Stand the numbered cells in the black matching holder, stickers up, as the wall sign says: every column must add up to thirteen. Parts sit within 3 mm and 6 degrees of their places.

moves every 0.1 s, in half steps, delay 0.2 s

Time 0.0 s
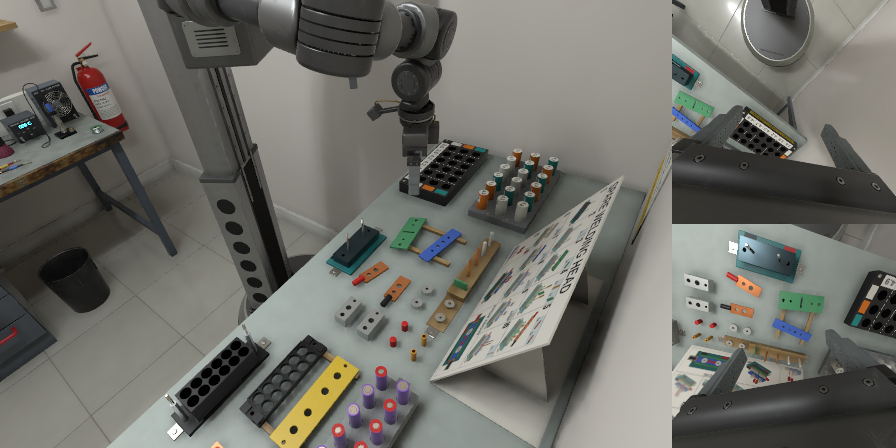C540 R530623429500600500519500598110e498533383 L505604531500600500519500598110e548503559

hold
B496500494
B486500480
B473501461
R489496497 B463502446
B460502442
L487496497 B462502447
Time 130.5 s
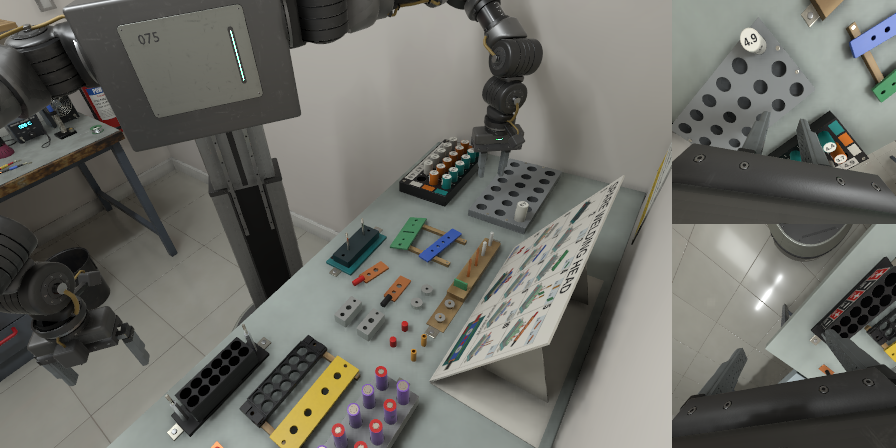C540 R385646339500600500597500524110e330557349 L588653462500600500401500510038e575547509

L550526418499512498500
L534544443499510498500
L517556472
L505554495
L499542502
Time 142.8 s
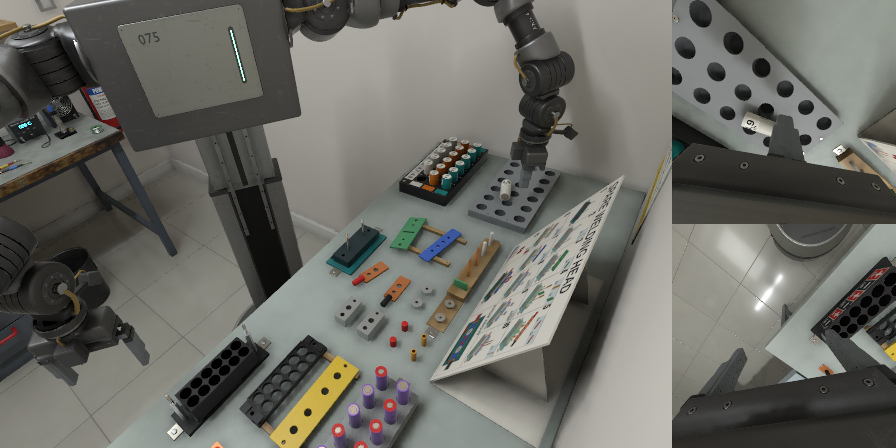C540 R385646339500600500597500524110e330557349 L606662463500600501481501402000e581542490

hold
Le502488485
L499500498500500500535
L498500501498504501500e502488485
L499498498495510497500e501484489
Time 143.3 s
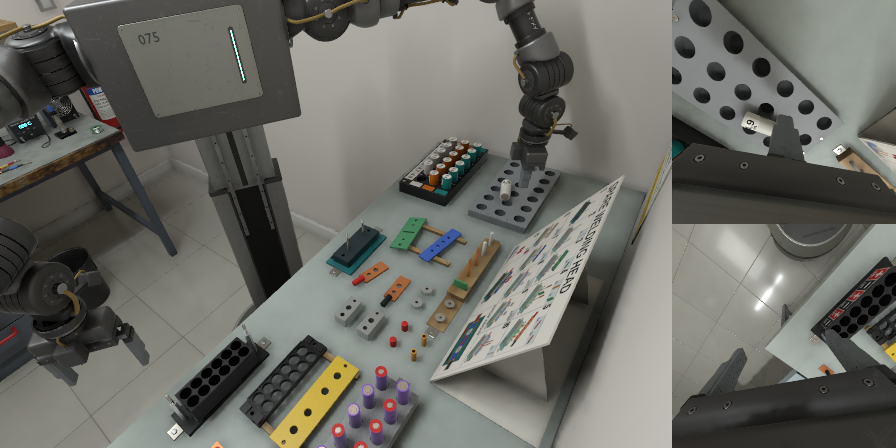C540 R385646339500600500597500524110e330558349 L607662463500600501481501402000e582540487

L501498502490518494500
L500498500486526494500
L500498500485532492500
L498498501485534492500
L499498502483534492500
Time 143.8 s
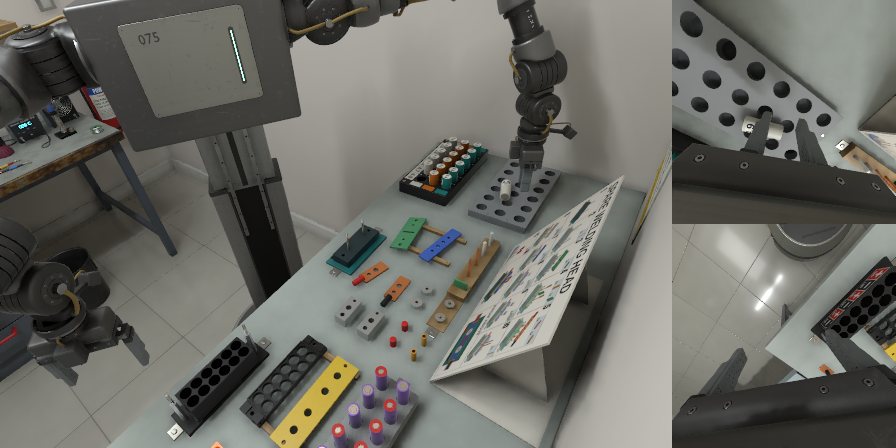C540 R385646339500600500597500524110e330557349 L606662462503600493467494406035e582535485

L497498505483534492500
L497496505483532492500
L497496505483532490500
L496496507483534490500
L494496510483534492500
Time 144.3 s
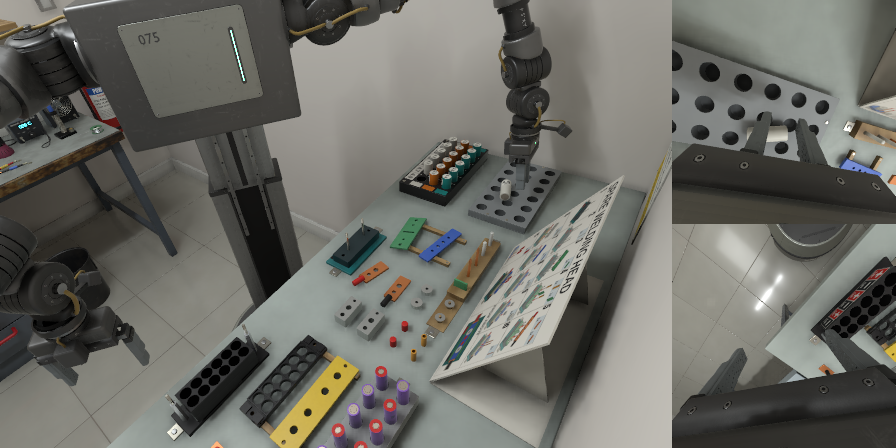C540 R385646339500600500597500524110e330557349 L606661463506597478440486421035e581533486

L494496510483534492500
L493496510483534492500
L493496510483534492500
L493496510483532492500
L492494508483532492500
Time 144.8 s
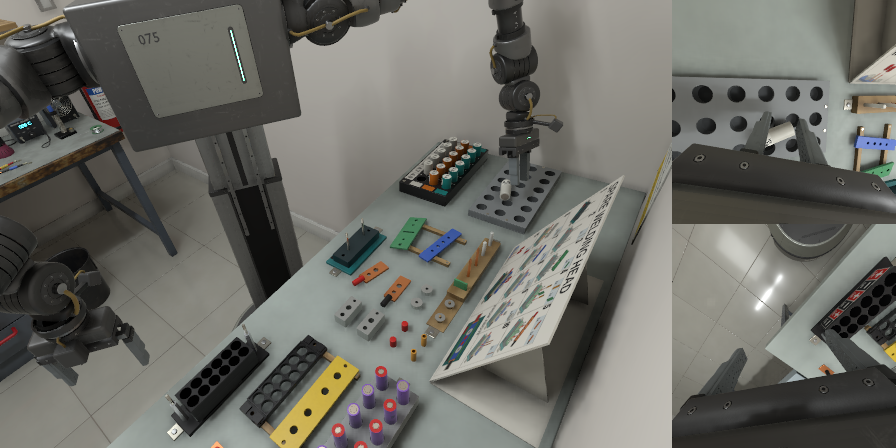C540 R385646339500600500597500524110e330557349 L604660465505592462418482446035e581536487

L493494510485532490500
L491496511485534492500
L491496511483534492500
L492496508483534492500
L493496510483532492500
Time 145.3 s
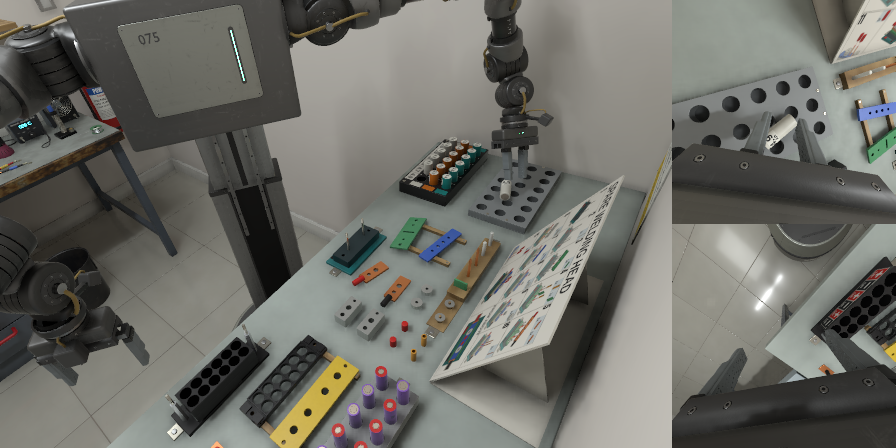C540 R385646339500600500597500524110e330557349 L602658468498586450405483474035e581542490

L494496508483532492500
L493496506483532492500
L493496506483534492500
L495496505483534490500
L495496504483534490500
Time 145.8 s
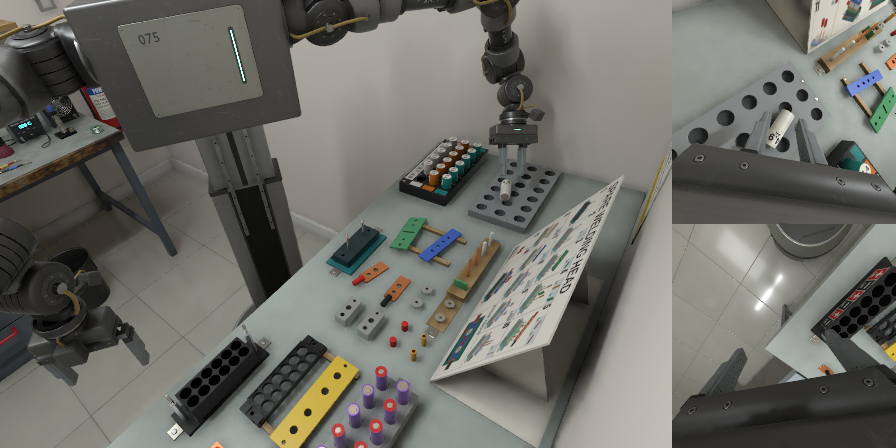C540 R385646339500600500597500524110e330557349 L601657470488579440401489505035e580551493

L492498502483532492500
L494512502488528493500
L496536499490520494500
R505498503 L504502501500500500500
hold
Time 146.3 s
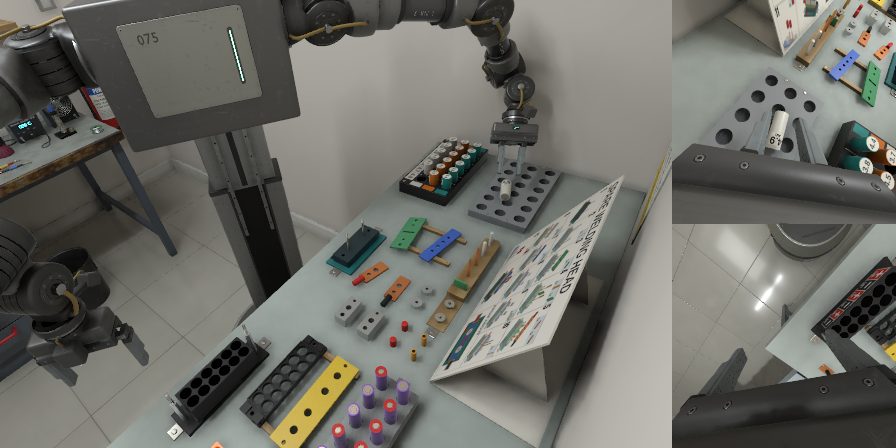C540 R385646339500600500597500524110e330557349 L599656470479573435404497528035e579559496

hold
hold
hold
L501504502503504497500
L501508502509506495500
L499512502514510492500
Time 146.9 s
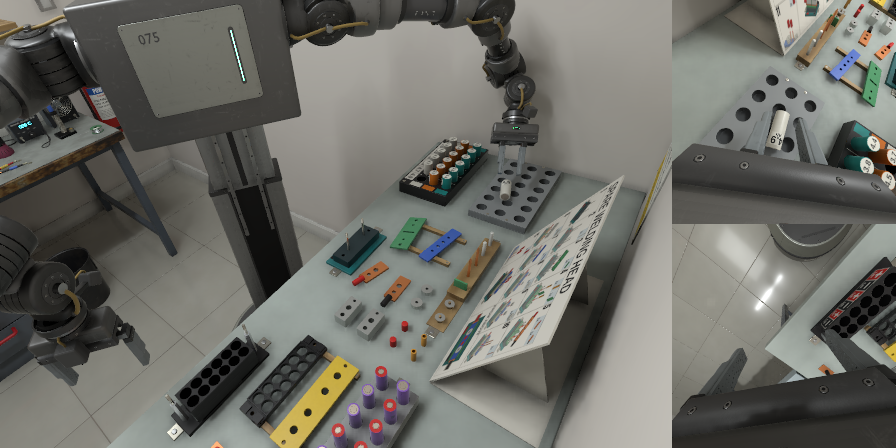C540 R386646339500600500597500524110e330557349 L600657471478574436404497529035e579558496

L497518503518512489500
L499530502516510489500
L499542502510508493500
L499548504
L501542502
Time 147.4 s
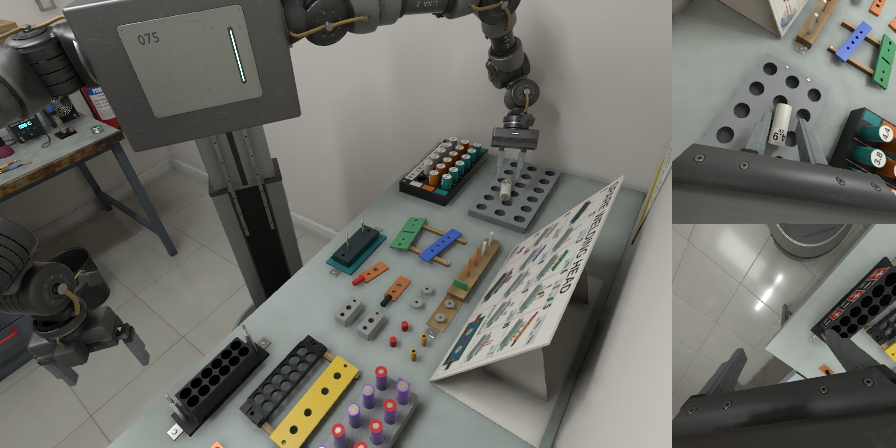C540 R385646339500600500597500524110e330557349 L599663471479582447407500536035e580553493

L500530500
L500518500
L500508500
hold
hold
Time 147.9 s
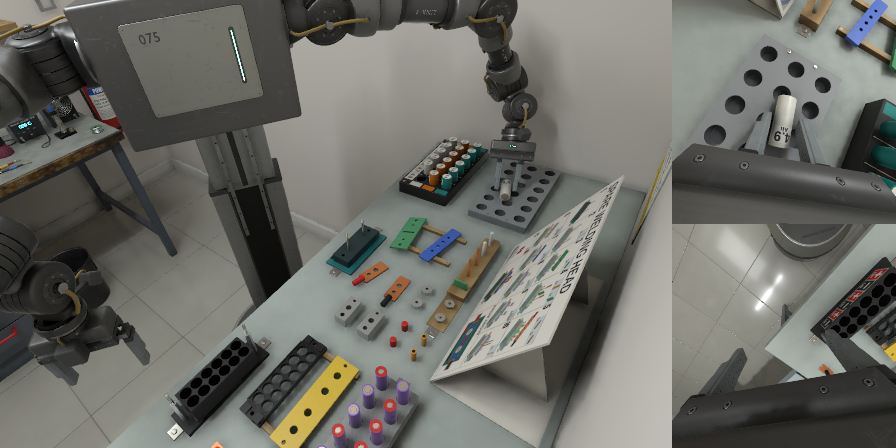C540 R386646339500600500597500524110e330557349 L599671471479583448407500537035e579560494

hold
L500500500500500500465
hold
hold
hold
hold
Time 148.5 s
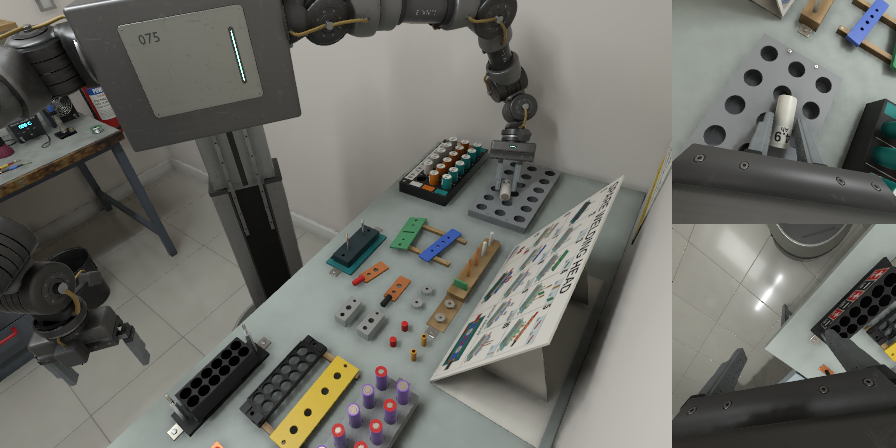C540 R386646339500600500597500524110e330557349 L599671471479583448407500537025e579560494

hold
L500488500
L500468500
L501456502505502496500
L501456504512506490500
L504468505516508483500
L505484509521512478500
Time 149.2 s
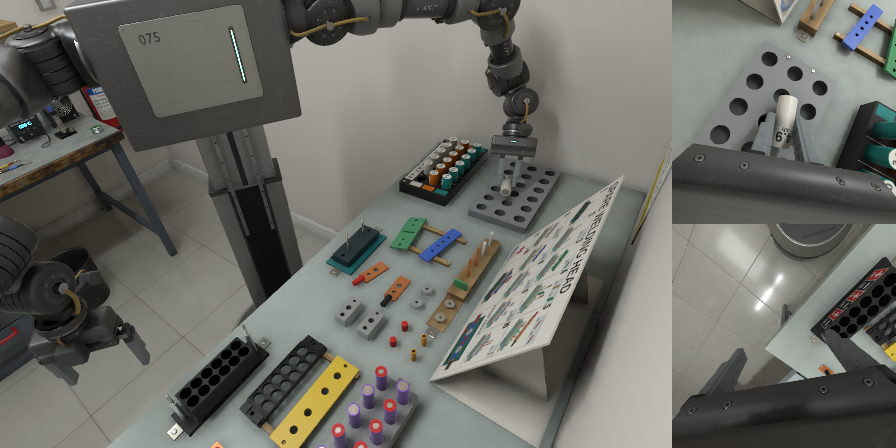C540 R386646339500600500597500524110e330557349 L600665472480584450407501538025e581549492

L505496511525514477500
L508500512527514476500
L510500514526514474500
L511498516526514474500
L511498516526514474500
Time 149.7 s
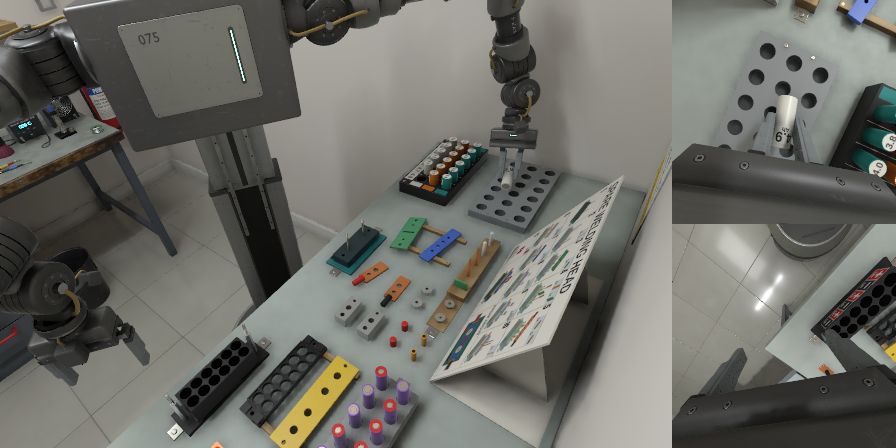C540 R386646339500600500597500524110e330557349 L601662474493595469413510549025e581536487

L511500516526514474500
L511498518525514477500
L512496520527512476500
L512494520526512474500
L514494519526514474500
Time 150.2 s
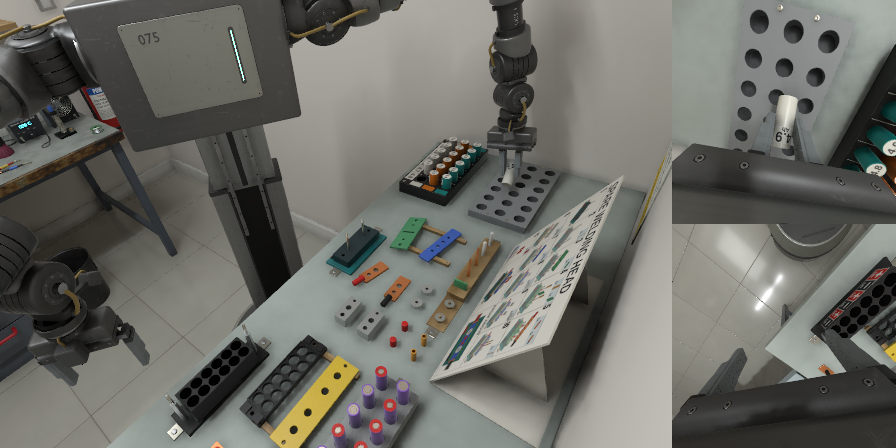C540 R386646339500600500597500524110e330557349 L604662478512599491423515562025e581531484

L514494519524514475500
L514494519524514475500
L513492517524512475500
L513492515526512474500
L513492515526514474500
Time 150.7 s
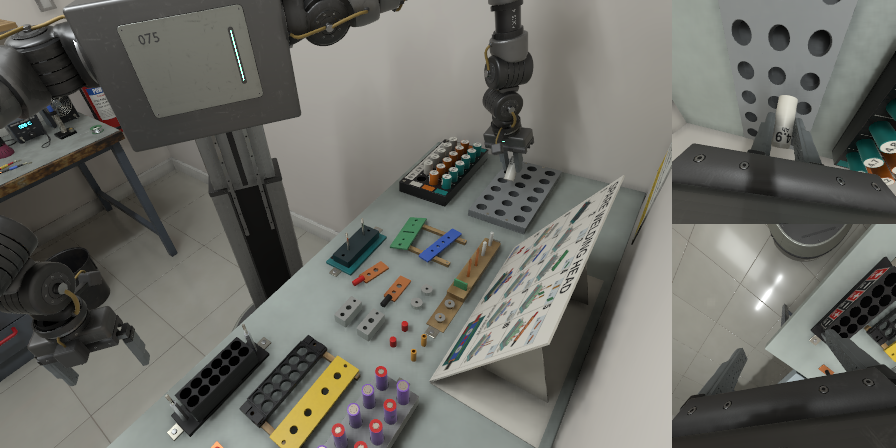C540 R386646339500600500597500524110e330557349 L607660483535593510435516574025e582533483

L511492516527514476500
L510492514526514474500
L511492511524512475500
L509492510524512475500
L509492510526514474500
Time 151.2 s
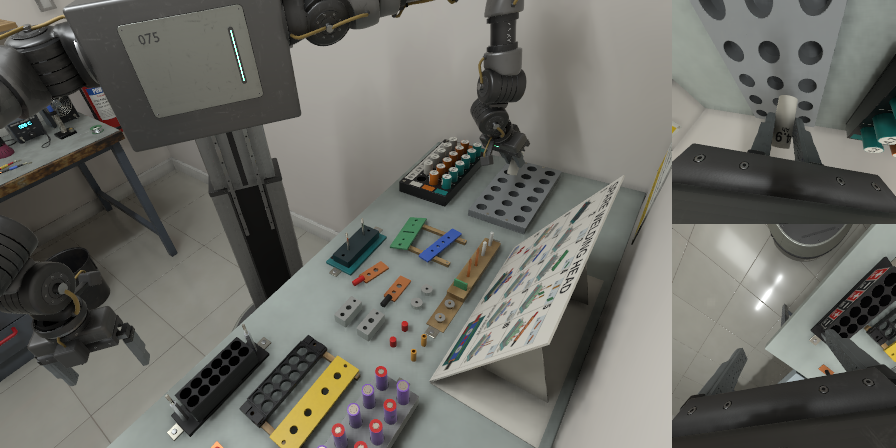C540 R386646339500600500597500524110e330557349 L610658487556579525448510584025e582542485

L506494507526514474500
L507498504524512475500
L505512503519510480500
L502532501
L500540500
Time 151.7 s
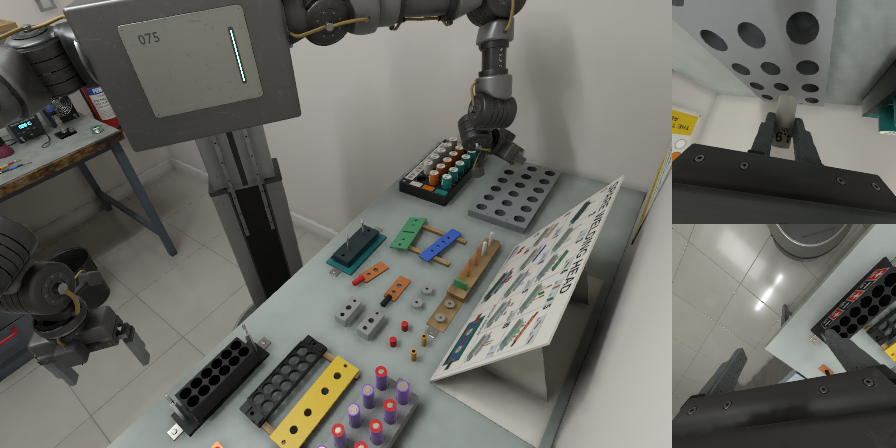C540 R386646339500600500597500524110e330557349 L613657489574559533459501591025e580560490

L498534501
L498520501
hold
hold
hold
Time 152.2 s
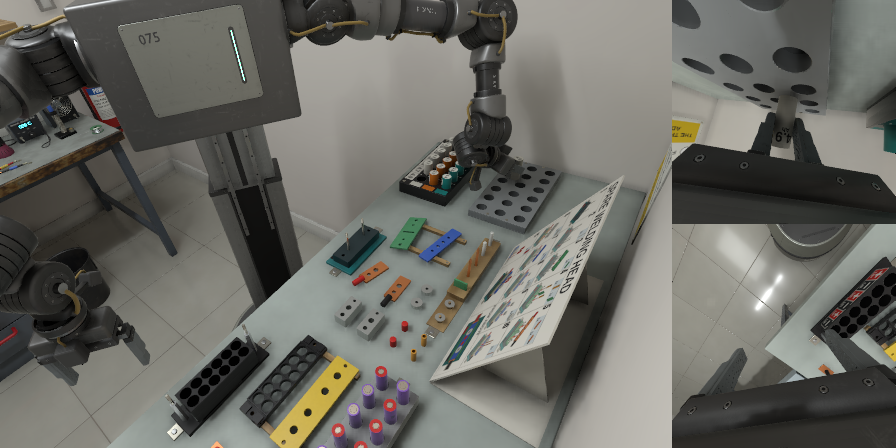C540 R386646339500600500597500524110e330557349 L613665489576556533460500592025e578566491

L500502500
L500506500500500500510
hold
hold
hold
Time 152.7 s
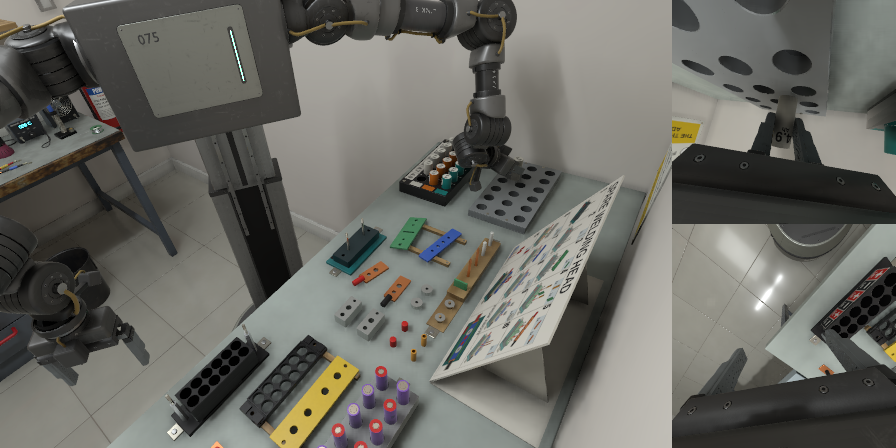C540 R385646339500600500597500524110e330557349 L613665489576556533460500592025e578566491

L501498502
L500478500
L498454501
L498434501498498499500
L499428502496492499500
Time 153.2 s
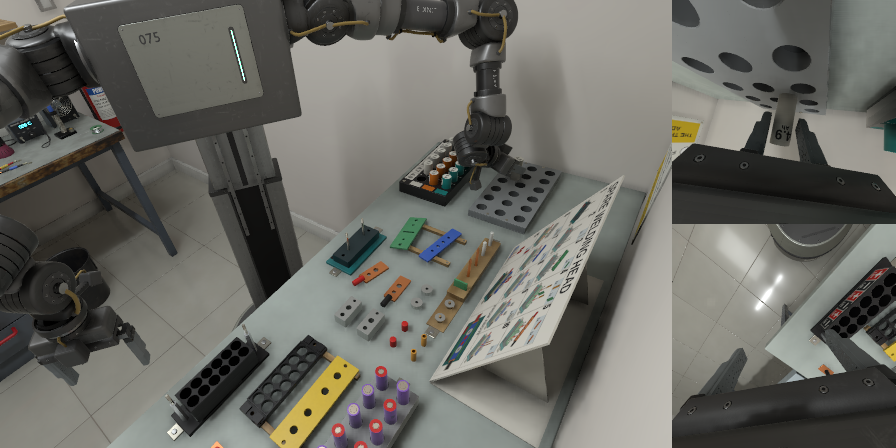C540 R386646339500600500597500524110e330557349 L613662489576556533460500592035e579563490

L501452502490482501500
L501480502486472502500
L499500504482466501500
L499502504482466501500
L499500502480468502500
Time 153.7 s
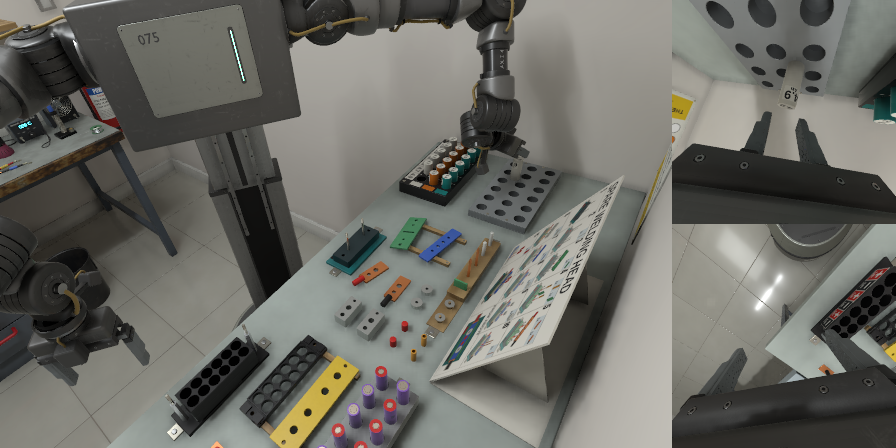C540 R385646339500600500597500524110e330557349 L612652489569560540445509583035e581555488

L499498502480468502500
L497498503480466502500
L497500503482466501500
L499498502482468501500
L499498502480468503500
